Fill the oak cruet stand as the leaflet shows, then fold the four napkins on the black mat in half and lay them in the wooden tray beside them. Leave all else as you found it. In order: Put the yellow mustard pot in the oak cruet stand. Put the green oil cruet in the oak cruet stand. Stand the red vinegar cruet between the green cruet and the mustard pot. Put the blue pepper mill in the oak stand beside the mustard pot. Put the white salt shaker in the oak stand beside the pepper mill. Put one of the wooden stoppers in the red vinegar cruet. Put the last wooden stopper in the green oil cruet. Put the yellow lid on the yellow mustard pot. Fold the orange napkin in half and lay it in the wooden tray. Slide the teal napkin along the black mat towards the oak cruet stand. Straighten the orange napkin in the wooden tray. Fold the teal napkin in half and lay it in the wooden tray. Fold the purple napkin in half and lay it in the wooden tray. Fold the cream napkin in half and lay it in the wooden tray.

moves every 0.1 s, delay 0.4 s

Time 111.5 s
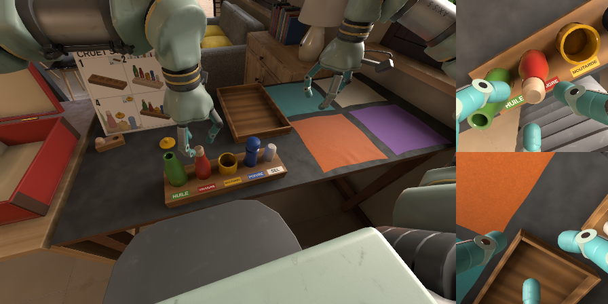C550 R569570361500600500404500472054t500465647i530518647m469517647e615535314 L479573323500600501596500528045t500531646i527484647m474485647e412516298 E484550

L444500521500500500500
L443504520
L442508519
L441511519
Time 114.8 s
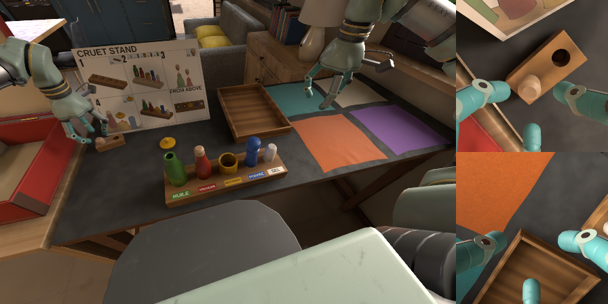C550 R572565356500600500404500472054t500465647i530518647m469517647e619531310 L388597352500600500596500528045t500531646i527484647m474485647e386533281 E484550

L500515498
L500513498
L500510498
L500506499
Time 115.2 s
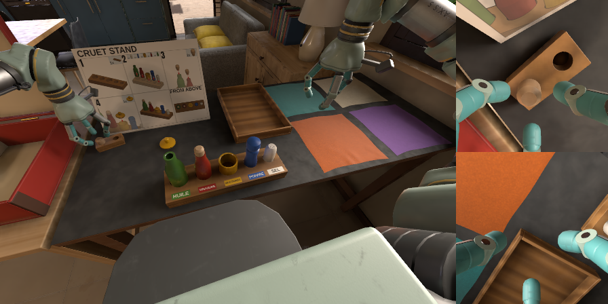C550 R572565356500600500404500472054t500465647i530518647m469517647e619531310 L388601352500600500596500528045t500531646i527484647m474485647e386535281 E484550

L500503499
hold
hold
hold
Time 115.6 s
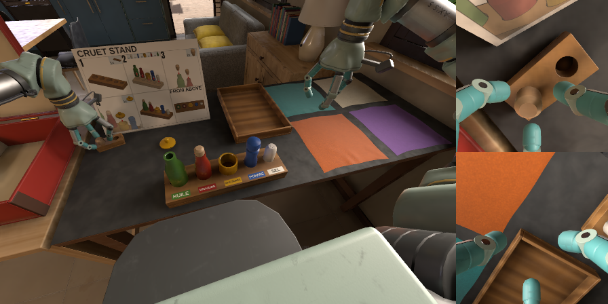C550 R572565356500600500404500472054t500465647i530518647m469517647e619531310 L388605351500600500596500528045t500531646i527484647m474485647e386537281 E484550

hold
hold
L500500498m499500500
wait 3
Lt500497500i497502500m503502500
Lt500496500i496503500m504502500
Lt500496500m504502500
Lt500496500i500501500m500499500
Lt500496500
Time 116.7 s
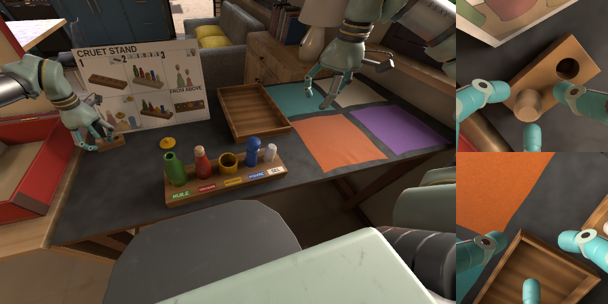C550 R572565356500600500404500472054t500465647i530518647m469517647e619531310 L388605352500600500596500528045t500530646i526484647m473485647e385537281 E484550

Lt500496500
Lt500496501
Lt500496501i500499500
Lt500495500
Lt500494500
